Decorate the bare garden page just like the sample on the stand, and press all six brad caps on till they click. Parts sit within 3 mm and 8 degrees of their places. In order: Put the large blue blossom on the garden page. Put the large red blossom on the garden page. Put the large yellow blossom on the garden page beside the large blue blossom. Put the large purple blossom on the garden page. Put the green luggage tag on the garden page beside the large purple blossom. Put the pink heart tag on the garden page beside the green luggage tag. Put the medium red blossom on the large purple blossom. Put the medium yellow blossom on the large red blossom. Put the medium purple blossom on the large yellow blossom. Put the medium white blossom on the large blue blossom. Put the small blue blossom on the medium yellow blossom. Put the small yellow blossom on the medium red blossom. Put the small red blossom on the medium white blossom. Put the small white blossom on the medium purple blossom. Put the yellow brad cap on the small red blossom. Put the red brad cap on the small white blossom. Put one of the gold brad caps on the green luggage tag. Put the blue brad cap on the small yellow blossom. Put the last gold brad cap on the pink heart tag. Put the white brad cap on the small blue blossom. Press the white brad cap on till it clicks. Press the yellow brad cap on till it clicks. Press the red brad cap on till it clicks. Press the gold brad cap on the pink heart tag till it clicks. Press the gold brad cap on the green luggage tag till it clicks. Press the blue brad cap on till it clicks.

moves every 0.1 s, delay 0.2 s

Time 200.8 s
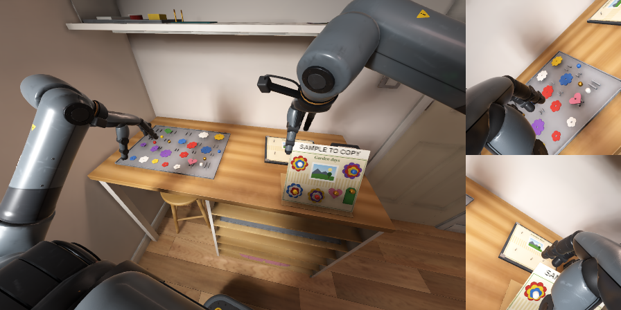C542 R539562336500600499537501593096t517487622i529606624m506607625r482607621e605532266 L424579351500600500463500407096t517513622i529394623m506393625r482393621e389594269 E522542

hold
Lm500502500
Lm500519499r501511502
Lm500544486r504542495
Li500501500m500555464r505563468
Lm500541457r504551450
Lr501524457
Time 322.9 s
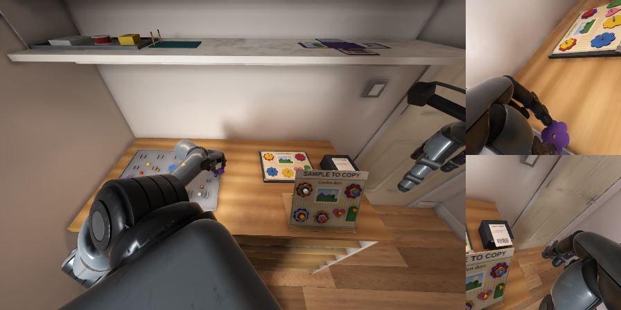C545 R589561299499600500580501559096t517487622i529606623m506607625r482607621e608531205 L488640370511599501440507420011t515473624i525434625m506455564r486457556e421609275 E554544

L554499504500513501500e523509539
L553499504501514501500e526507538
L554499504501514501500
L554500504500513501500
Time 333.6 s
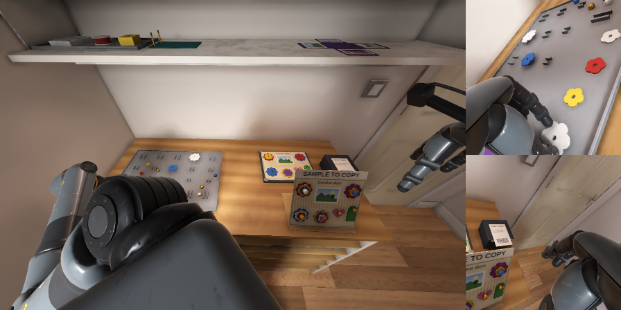C545 R589561299499600500580501559096t517487622i529606623m506607625r482607621e608531206 L389652344500600501442501418012t516475624i525436625m506456572r487460564e418600249 E554544

L507479502500501500500m500500497r500500497
L520476505500504500500
L534478508500505500500m500500497r500499497
L544486510500506500500
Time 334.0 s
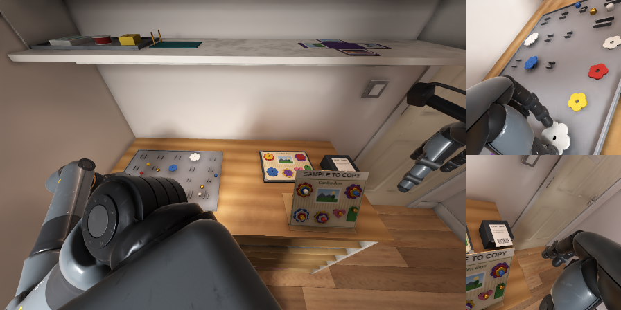C545 R589561299499600500580501559096t517487622i529606623m506607625r482607621e609531205 L391647344500600500442500419012t516475624i525436625m506456568r487460561e417598248 E554544

L549494511500506499500m500500497r500499498
L551498512500506499500
L551500512500506500500
L552500511500507500500m500499499r500499499
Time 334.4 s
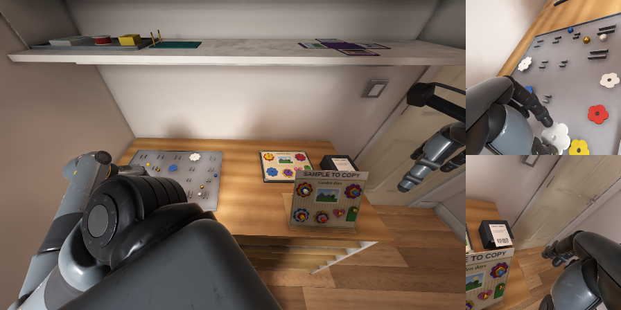C545 R589561299499600500580501559096t517487622i529606623m506607625r482607621e608531205 L408641348500600500435500424012t515475624i525436625m506456565r487459558e419599246 E554544

L552500511500507499500
L551500512500506499500
L552500512500506499500
L551500512500506500500e505513518
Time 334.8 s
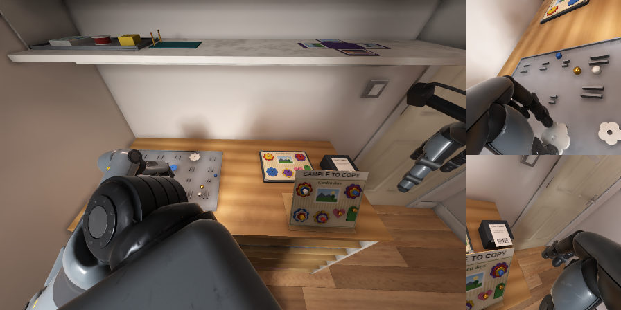C545 R589561299499600500580501559096t517487622i529606623m506607625r482607621e608531205 L431640352500600500428500431012t515475624i525436625m506455563r486458556e421603249 E554544

L551500512500506500500e503512521
L552500512500507500500e499507524
L552500511500507500500
L552500511500506499500
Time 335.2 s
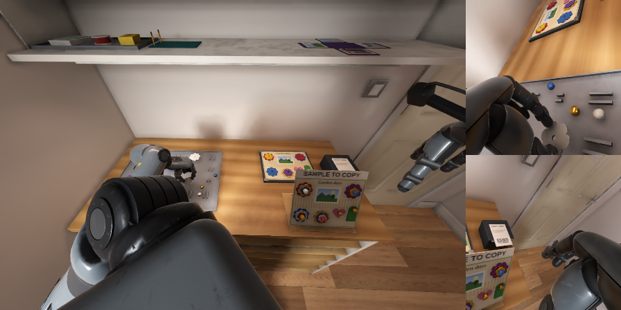C545 R589561299499600500580501559096t517487622i529606623m506607625r482607621e608531205 L454640357500600500422500438012t515475624i525436625m506455563r486457556e422607257 E554544

L552500512500506499500e502507532
L553500512500507499500
L552500511501507500500
L551500511501506500500
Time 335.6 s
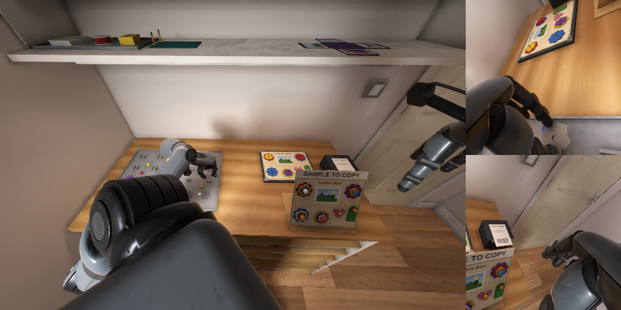C545 R589561299499600500580501559096t517487622i529606623m506607625r482607621e608531205 L477640362500600500416500445012t515475624i525436625m506455563r486457556e423611270 E554544

L552500511500506499500
L552500510500506499500
L552500510500507500500
L552499511500507500500
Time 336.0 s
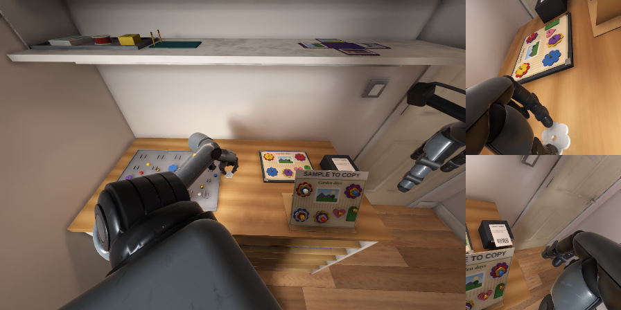C545 R589561299499600500580501559096t517487622i529606623m506607625r482607621e608531205 L500640367500600500411500454012t515475624i525436625m506455563r486457556e429615286 E554544

L553499511501506499500e532506532
L552500510501506499500e535505529
L552500510500506499500
L550501510500506499500
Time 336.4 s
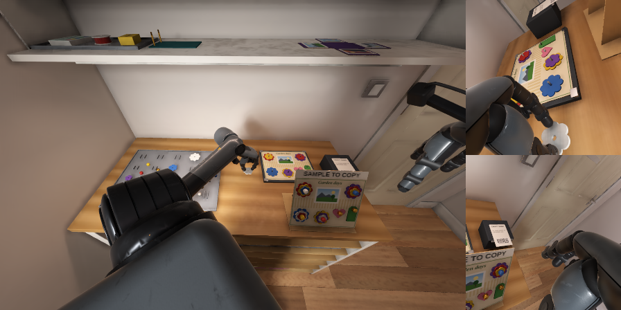C545 R589561299499600500580501559096t517487622i529606623m506607625r482607621e608531205 L522640371500600500407500463012t515475624i525436625m506455563r486457556e441617301 E554544

L546504509501506499500
L535507506501505499500
L523509504500503499500
L511507501
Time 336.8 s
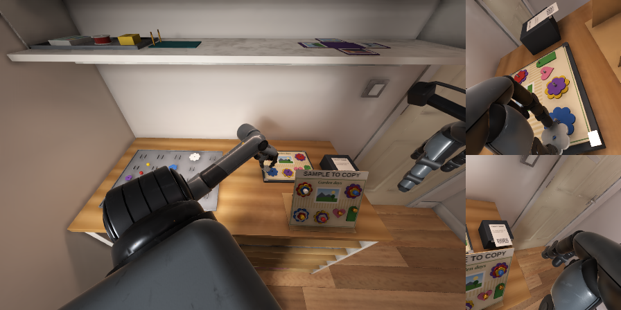C545 R589561299499600500580501559096t517487622i529606623m506607625r482607621e608531205 L544641376500600500404500471012t515475624i525436625m506455563r486457556e456617313 E554544

hold
hold
hold
L501501500503498500500
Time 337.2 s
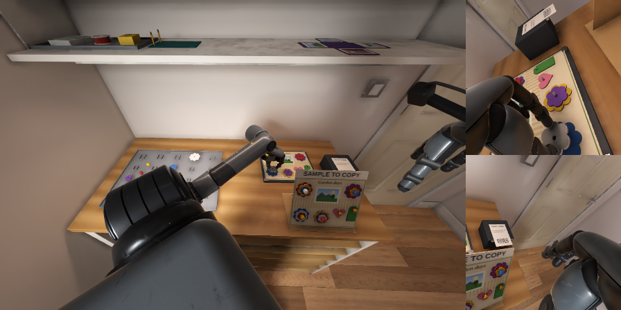C545 R589561299499600500580501559096t517487622i529606623m506607625r482607621e608531205 L550644377500600500403500474012t515475624i525436625m506455563r486457556e461617316 E554544

L502502499506497500500
L501502499505498500500
L500502499
L500504500
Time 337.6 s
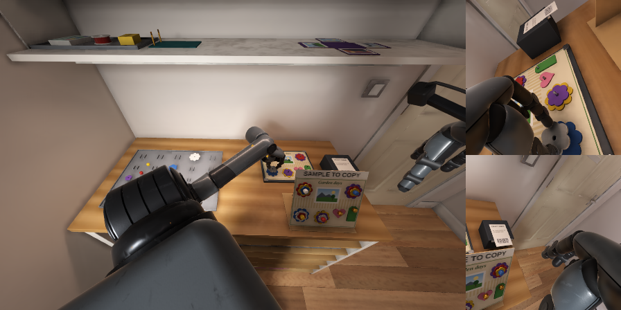C545 R589561299499600500580501559096t517487622i529606623m506607625r482607621e608531205 L550644377501600504404502472012t515475624i525436625m506455563r486457556e460617314 E554544

L500504500
L500503500
hold
hold
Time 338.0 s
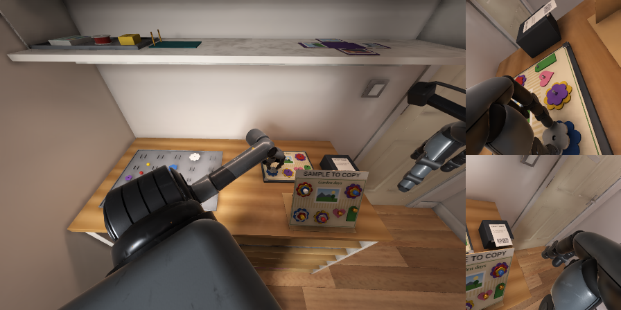C545 R589561299499600500580501559096t517487622i529606623m506607625r482607621e608531205 L551645377501600506404502471012t515475624i525436625m506455563r486457556e460618313 E554544

hold
L500502500
L500504500
L500505500
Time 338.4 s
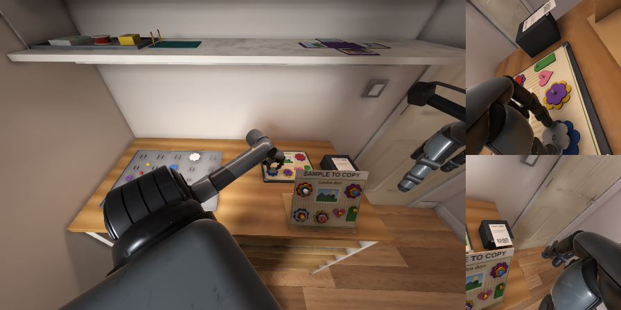C545 R589561299499600500580501559096t517487622i529606623m506607625r482607621e608531205 L551646377501600506404502471012t516475624i525436625m506455563r486457556e460618313 E554544

L500505500
hold
hold
hold
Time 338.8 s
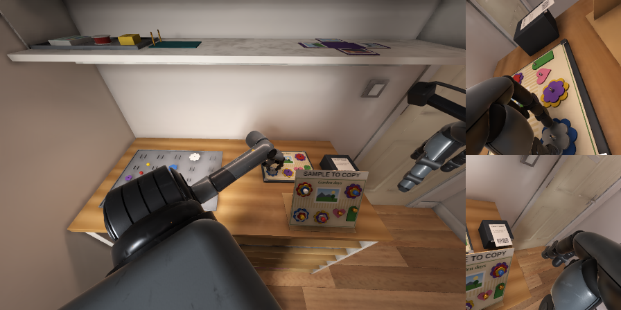C545 R589561299499600500580501559096t517487622i529606623m506607625r482607621e608531205 L551648377501600506404502471012t515475624i525437625m506455563r486457556e460618313 E554544

Lt502491498i499509497m500500501r500500501
Lt502496499i500503498m500501505r500501505
Lt501500500i500497500m500499507r500503507
Lt501501500i500494500m500501509r500501506
Lt501502500m500501507r500500506
Lr500500504
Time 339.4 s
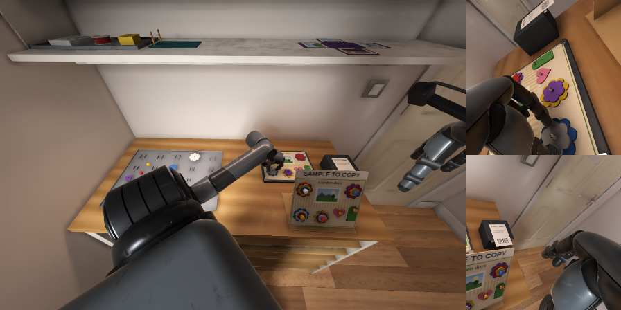C545 R589561299499600500580501559096t517487622i529606623m506607625r482607621e608531205 L551648377501600506404502471013t516475624i525436625m506456568r487459561e460618313 E554544

Lt500501500
hold
L499498500
L499496500
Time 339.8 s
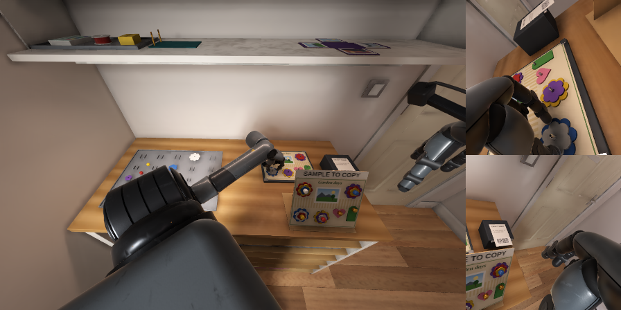C545 R589561299499600500580501559096t517487622i529606623m506607625r482607621e608531205 L551648377501600506404502471016t517476624i526431625m506457575r487460566e460618313 E554544

L495493499500499500500
L486489497
L473490495500497500500
L461494493499494500500
